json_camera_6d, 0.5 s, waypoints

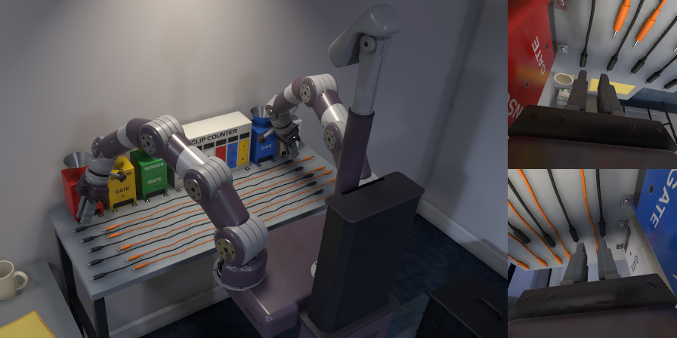R 138 -60 1942, 27 65 71, -57 -48 66, 20. L -497 139 1573, -37 88 31, 59 48 -65, 20. Base. Camera 1907, 7 -82 -57
{"right": {"position": [0.138, -0.060, 1.942], "rotation": [-0.774, 0.585, -0.241, -0.572, -0.484, 0.663], "gripper": 0.020}, "left": {"position": [-0.497, 0.139, 1.573], "rotation": [0.719, 0.061, 0.693, 0.588, 0.479, -0.652], "gripper": 0.020}, "base": [0.000, 0.000, 0.000]}

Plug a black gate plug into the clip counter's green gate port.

{"right": {"position": [0.136, -0.058, 1.945], "rotation": [-0.780, 0.584, -0.227, -0.562, -0.491, 0.666], "gripper": 0.020}, "left": {"position": [-0.499, 0.142, 1.576], "rotation": [0.704, 0.057, 0.707, 0.600, 0.484, -0.637], "gripper": 0.020}, "base": [0.000, 0.000, 0.000]}
